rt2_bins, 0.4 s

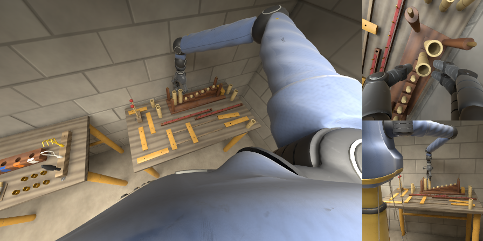R 843 -225 184, 1 0 -100, 91 41 1, 48, tips 0 -36 176, 15 34 178, -15 34 178. Base. Head -16 58. Camera 125 -25 921, 50 -14 -85, -28 -96 0

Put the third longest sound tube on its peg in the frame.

0 120 147 154 127 128 133 159 128 128 128 128 128 128 128 128 128 128 128 128 128 128
